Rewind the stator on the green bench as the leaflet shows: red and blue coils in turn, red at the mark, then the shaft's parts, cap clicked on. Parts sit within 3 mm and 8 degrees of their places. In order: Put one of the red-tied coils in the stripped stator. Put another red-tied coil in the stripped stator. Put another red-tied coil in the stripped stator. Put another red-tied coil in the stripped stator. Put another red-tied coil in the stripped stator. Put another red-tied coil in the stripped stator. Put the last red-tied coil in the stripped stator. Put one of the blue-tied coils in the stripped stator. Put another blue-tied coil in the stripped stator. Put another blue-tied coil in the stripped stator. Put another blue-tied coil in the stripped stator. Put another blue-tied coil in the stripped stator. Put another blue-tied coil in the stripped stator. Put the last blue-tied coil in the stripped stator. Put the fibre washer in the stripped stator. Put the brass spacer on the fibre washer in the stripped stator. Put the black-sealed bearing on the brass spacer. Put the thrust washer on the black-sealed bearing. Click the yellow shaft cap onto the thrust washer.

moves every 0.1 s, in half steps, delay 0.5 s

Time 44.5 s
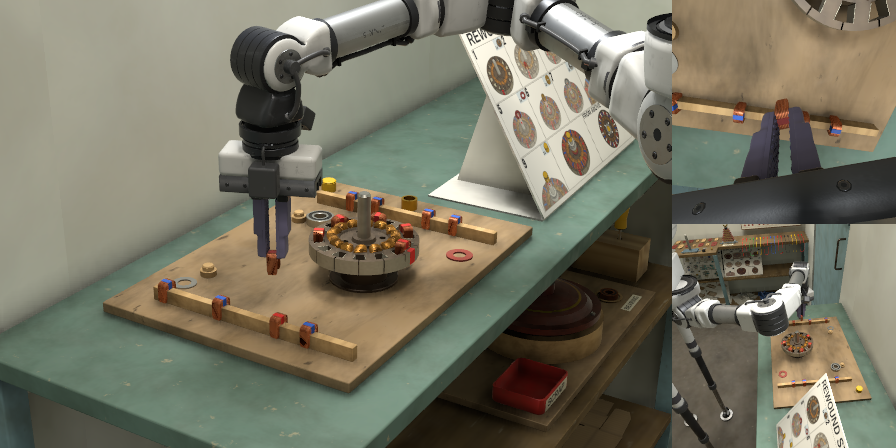C523 R483634551499600500600501495011e556569605

R536500534499442498500
R532502529500450500500
R523506521500464500500
R513508513500478500500
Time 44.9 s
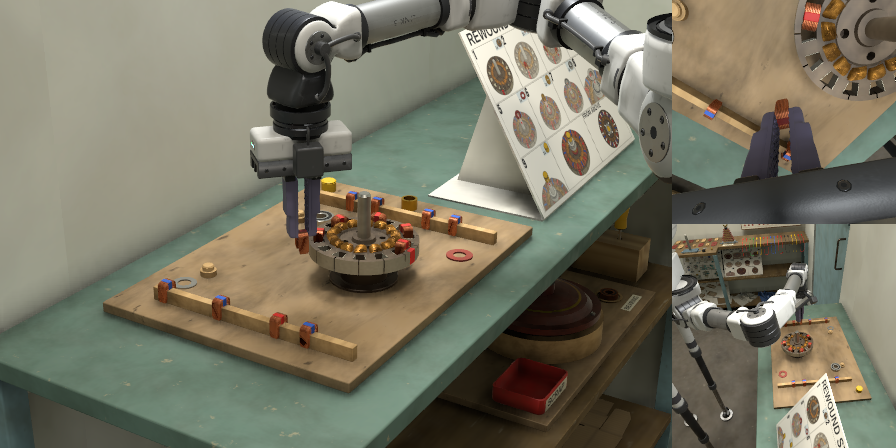C523 R491632559500600500592500539011e566570609

R506506506502490499500
hold
R500500500
hold
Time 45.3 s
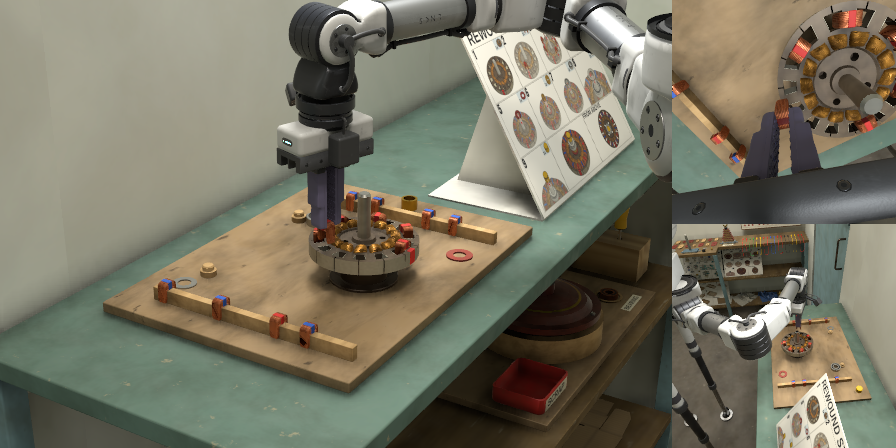C523 R497632564500600500573500568011e575573612

hold
R500510500
R498520501
R498528501
